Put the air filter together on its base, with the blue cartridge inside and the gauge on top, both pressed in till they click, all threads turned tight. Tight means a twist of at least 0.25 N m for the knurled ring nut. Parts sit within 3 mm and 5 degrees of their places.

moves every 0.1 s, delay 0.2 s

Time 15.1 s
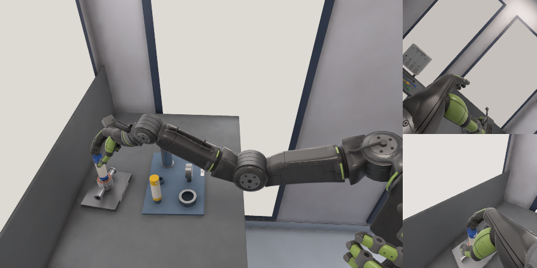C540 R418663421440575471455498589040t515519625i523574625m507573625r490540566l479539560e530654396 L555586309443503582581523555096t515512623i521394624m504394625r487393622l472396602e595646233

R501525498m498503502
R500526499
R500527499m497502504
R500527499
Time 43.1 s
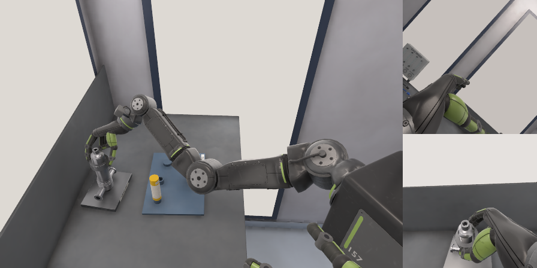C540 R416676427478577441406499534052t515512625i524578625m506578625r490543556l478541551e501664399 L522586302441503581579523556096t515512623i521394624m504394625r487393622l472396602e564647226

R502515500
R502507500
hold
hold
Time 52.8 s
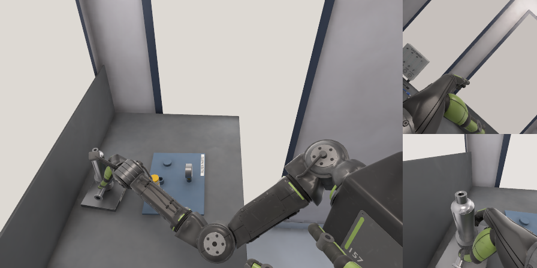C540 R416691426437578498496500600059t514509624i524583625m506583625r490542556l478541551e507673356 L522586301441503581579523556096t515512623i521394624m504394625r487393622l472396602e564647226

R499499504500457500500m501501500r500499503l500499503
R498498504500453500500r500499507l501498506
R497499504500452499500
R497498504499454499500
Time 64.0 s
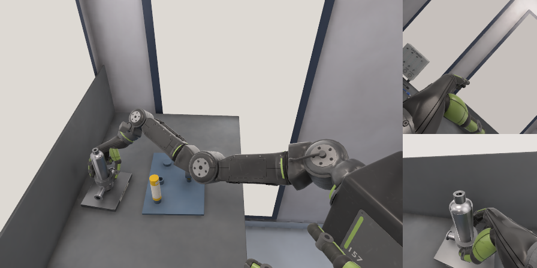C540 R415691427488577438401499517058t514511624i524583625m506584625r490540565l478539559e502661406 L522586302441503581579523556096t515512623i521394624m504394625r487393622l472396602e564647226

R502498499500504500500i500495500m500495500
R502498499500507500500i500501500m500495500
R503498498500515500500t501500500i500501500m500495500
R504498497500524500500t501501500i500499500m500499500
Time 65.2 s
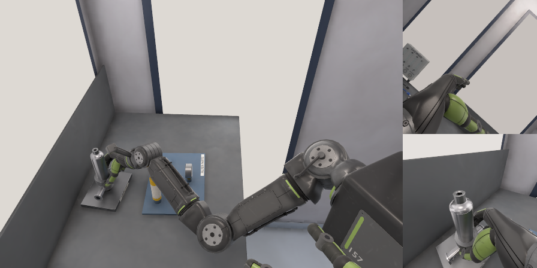C540 R417692426439578485476500597051t514512625i524579626m506578625r490540561l479540555e507673357 L522586301441503581579523557096t515512623i521394624m504394625r487393622l472396602e564647226

R500499492500537500500
R499499492500538500500r500501497l500501498
R499499493501535500500
R499498495501528500500
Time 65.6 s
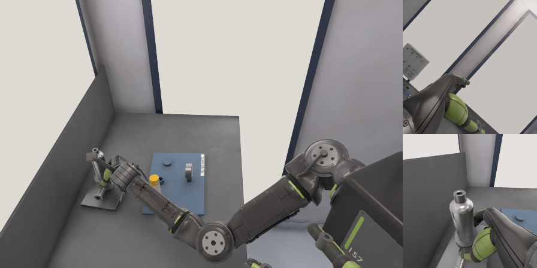C540 R417692426440578520532500595051t515512625i524579626m506578626r490541558l479540553e504666355 L522586302441503581579523556096t515512623i521394624m504394625r487393622l472396602e564647226

R500498496500520500500r500501499l500501499
R501498497500511500500
R502498498500505500500
hold
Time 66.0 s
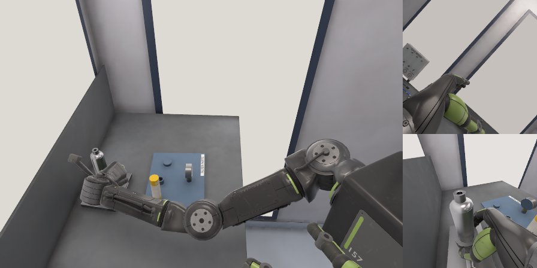C540 R417692425452577542565499576051t515512625i524579626m506578626r490542557l478541551e497657365 L521586302441503581579523556096t515512623i521394624m504394625r487393622l472396602e564647226

Rt500517497r500501499
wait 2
R502498499500498500500t500510499i500494499m500495498
R502498499500497500500t500501500i500499500m500499500
R502498499500495500500t500498500i500502500m500502500
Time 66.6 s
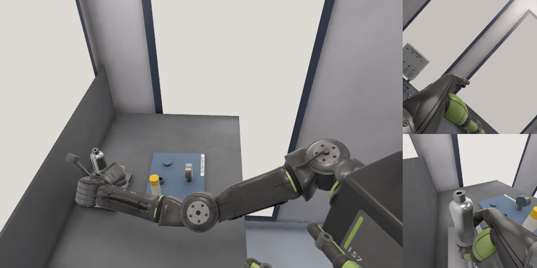C540 R417692425453577543567499574051t515512624i524579626m506578626r490543556l478542551e497657366 L522586302441503581579523556096t515512623i521394624m504394625r487393622l472396602e564647226

R501498500499493500500t500496500i500504500m500504500
R501498501499486500500
R502498502500478500500t500499500m500502500
R502499504500470500500
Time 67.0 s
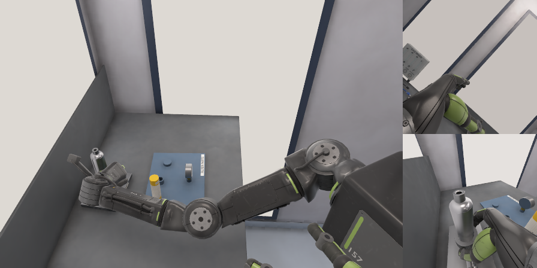C540 R417691425450578538560500580058t515509624i524582626m506581625r490543556l478542551e500661361 L522586301441503581579523557096t515512623i521394624m504394625r487393622l472396602e564647226

R502499505500465500500e517522486
R503498505501463500500e513520496
R502497506501463500500e507516506
R500498506500462500500i500501500m500501500r500499501e501513519
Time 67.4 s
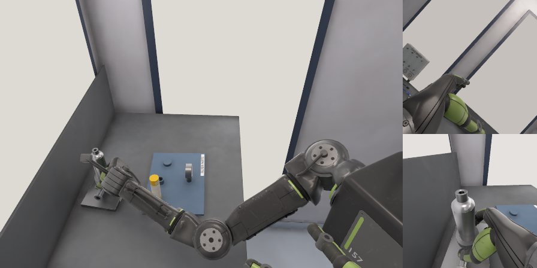C540 R416692425438578511517500599059t515509624i524583626m506583626r490543556l478542551e507671354 L522586301441503581579523556096t515512623i521394624m504394625r487393622l472396602e564646226

R499499505500460500500t500501500r500497503l500499501
R498498504500457500500i500500499r500498506l501498505
R498498505500453500500i500499500l500499504
R498498504500452500500r500500503l500499503
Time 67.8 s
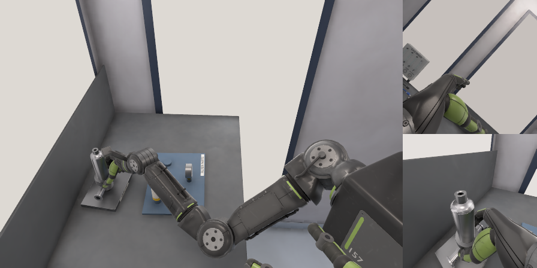C540 R416692426442578475460499592060t515509624i524584626m506584625r490541558l478541552e507676367 L522586301441503581579523556096t515512623i521394624m504394625r487393622l472396602e564647226

R497499504499454499500r500500502l500500502
R498499503499459499500t499502500r500500502
R499498502499467500500r500500502l500500502
R500498500499477500500t499503500r500500502
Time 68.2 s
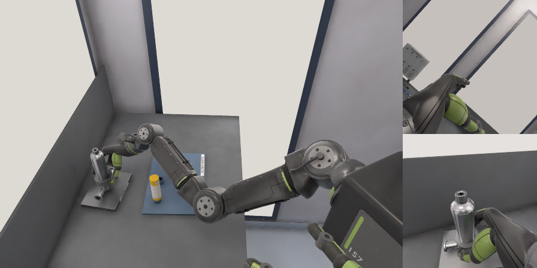C540 R415691427470578445411499546060t516508624i524583626m506584625r490541562l478540556e503670395 L522586302441503581579523556096t515512623i521394624m504394625r487393622l472396602e564647226

R502498499499487500500t499503500
R503499499500494500500t499503500l501500501
R502499499
hold
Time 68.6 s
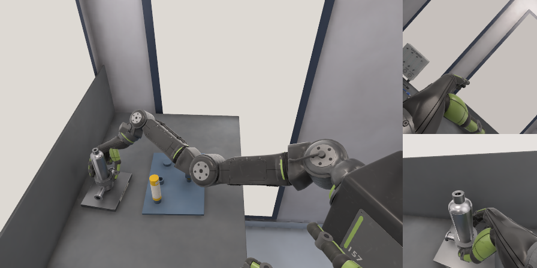C540 R415691428487577438402499518058t515510624i524583626m506584625r490541565l478540558e502662406 L522586302441503581579523556096t515512623i521394624m504394625r487393622l472396602e564647226

hold
R502498499500501500500t500501500i500497500m501496500r500500501l500499501
R502498499500502500500t501500500i500495500m501495500
R502499499500504500500m500495500
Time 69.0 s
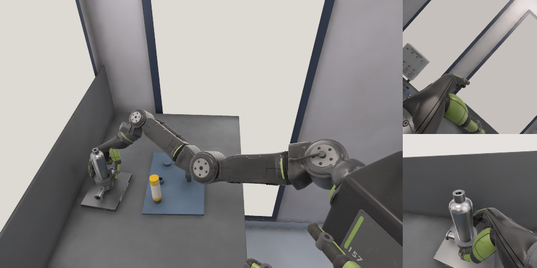C540 R415691428488577438402499518057t514511624i524583626m506583626r490541565l479539559e502662406 L522586302441503581579523556096t515512623i521394624m504394625r487393622l472396602e564647226

R502499499500507500500i500499500m500495500
R503498498500515500500m500495500
R504498497500524500500t500501500i500499500m500499500e503525460
R505499496500534500500t501509500i499496500m500497499r500500499e507528445
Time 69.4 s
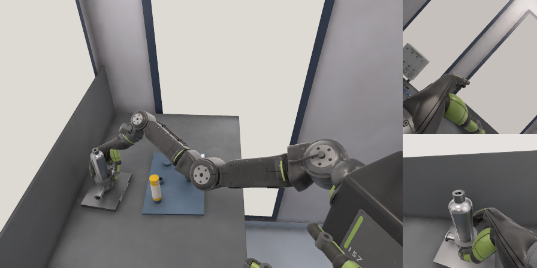C540 R415691428480577440405499530054t515509624i524580626m507578626r490540566l479539559e503667400 L522586302441503581579523556096t515512623i521394624m504394625r487393622l472396602e564647226

R506498495500543500500t501516499i499493499m499494498r500500497l501501498e510525437
R506498494500548500500t502520498i499491499m499492498e511515433
R505499493500549500500r500500497l501500497e508501435
R503499493501545500500t503519498i500490499m500490498r500500497l500500498
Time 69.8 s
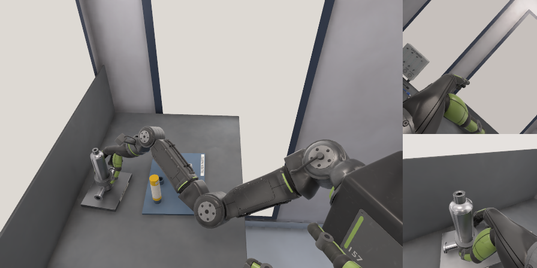C540 R416692427450577461439500579052t514511624i523578626m506578625r490541563l479540558e506677374 L522586301441503581579523557096t515512623i521394624m504394625r487393622l472396602e564647226

R502498493501541500500l500500498
R501498493501538500500r500500497l500500498
R500498493501537500500
R499498493500537500500r500500497l500501498
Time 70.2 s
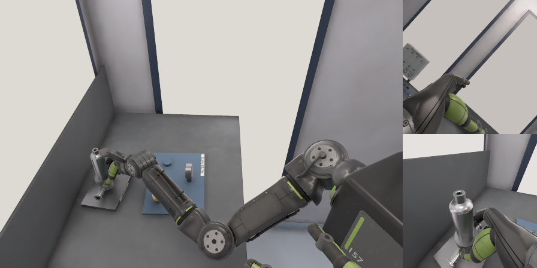C540 R417692426437578499498500600051t515512624i524578626m506578626r490540560l479539555e507671355 L522586301441503581579523556096t515512623i521394624m504394625r487393622l472396602e564647226

R499499493500538501500
R499498494501535501500i498490498m500490497r499501498l500501498
R499498495501528500500
R499498497501520500500
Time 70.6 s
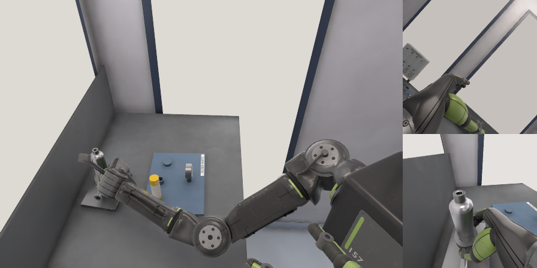C540 R417692425445577532550500587051t515512625i524579626m506578626r490541558l479540553e502664358 L522586302441503581579523556096t515512623i521394624m504394625r487393622l472396602e564647226

R501498498500511500500r500501499l500501499
R501498499500505500500
hold
Rt501518498r500502499
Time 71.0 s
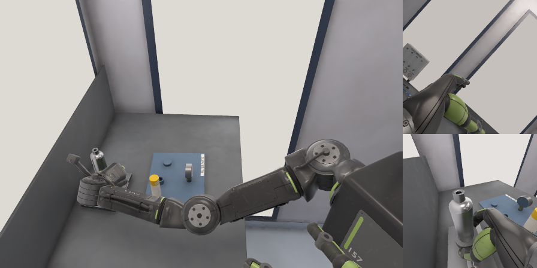C540 R417692425453577543567499575051t515512625i523579625m506578625r490542556l478541551e497657366 L522586302441503581579523556096t515512623i521394624m504394625r487393622l472396602e564647226

hold
hold
R502498499500499500500t500510499i500494499m500495499r500499500
R502498500500497500500t500501500i500499500m500499500
R501498500500495500500t500498500i500502500m500502500
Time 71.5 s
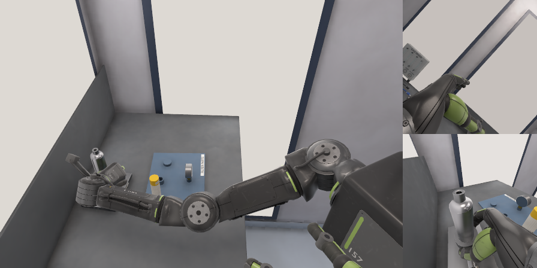C540 R417692425453577543566499575051t515512625i523579625m506578625r490543556l478542551e497657366 L522586302441503581579523556096t515512623i521394624m504394625r487393622l472396602e564647226

R501498500500493500500t500497500i500504500m500504500
R502498501500486500500
R502499502500478500500t500499500
R502498503500471500500
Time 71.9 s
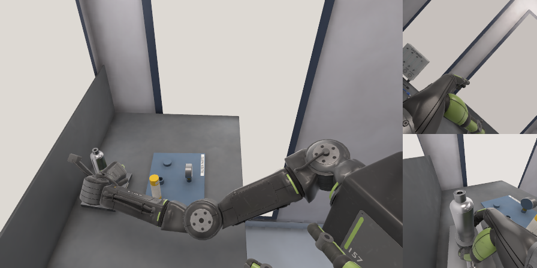C540 R417692425448578536556499583058t515509625i524582625m506582625r490542556l478542551e500662361 L522586302441503581579523557096t515512623i521394624m504394625r487393622l472396602e564647226

R503498504500465500500e517523487
R503498505500463500500m500499500e514521497
R502498505501462500500e507516507
R500498506501462500500e502513518
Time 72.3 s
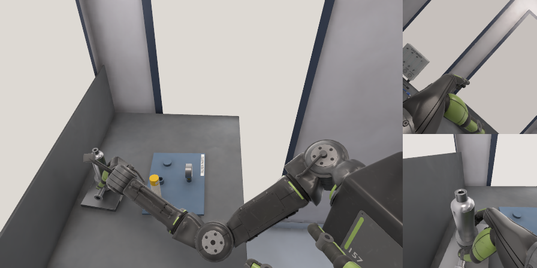C540 R417692426437578506510500599059t515509625i524583625m506582625r490542556l478542551e507671355 L522586301441503581579523556096t515512623i521394624m504394625r487393622l472396602e564646226

R499498505500461500500m500501500r500500501l500500501e498513532
R498499505500457499500t500501500r500498503l500499504
R497498504500453500500r500498506l500499503
R497498504499452500500m500501500r500499504l501497503
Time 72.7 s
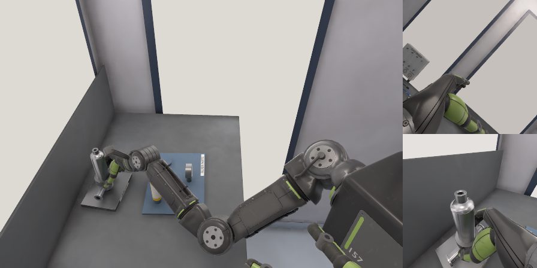C540 R416692427444578471453499588059t515509625i524583625m506582625r490542557l478541552e507677368 L522586301441503581579523556096t515512623i521394624m504394625r487393622l472396602e564647226

R498498503499454500500r500500503l501498503
R498499503500459500500t499502500r500500502
R499498502500467499500r500500502
R501498500499477499500t499503500r500500502l500501501
